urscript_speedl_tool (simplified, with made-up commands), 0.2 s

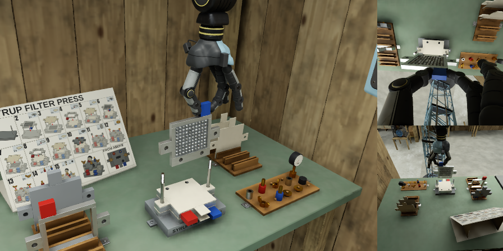R 60 297 807, 0 100 1, 83 0 56, 25, tips 0 -27 176, 30 95 176, 0 22 177, -30 94 177. Base. Camera 1481, 2 40 91, 100 -6 0

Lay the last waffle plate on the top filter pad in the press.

speedl(in_tool([0.037, 0.004, 0.084, 0.10, 0.00, 0.04]), a=5)
rq_move(237)
set_thumb([0.000, 0.000, 0.000])
set_index([0.000, 0.000, 0.000])
set_middle([0.000, 0.000, 0.000])
set_ring([0.000, 0.000, 0.000])
set_base([0.000, 0.000, 0.00])
